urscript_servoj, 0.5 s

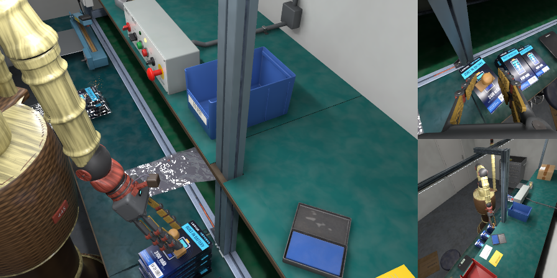R joints -4 -9 84 96 -1 -27 165, 496 35 187, 59 5 -80, 28 -95 15, 56. Torso joints 389. Camera 750 -435 1044, -23 67 -71, 95 32 0
servoj([-0.0700, -0.1656, 1.4583, 1.6834, -0.0103, -0.4769, 2.8870])
rq_move(146)
set_torso([0.389])

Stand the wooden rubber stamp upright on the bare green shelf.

servoj([-0.0656, -0.1619, 1.4576, 1.6799, -0.0231, -0.4732, 2.8979])
rq_move(225)
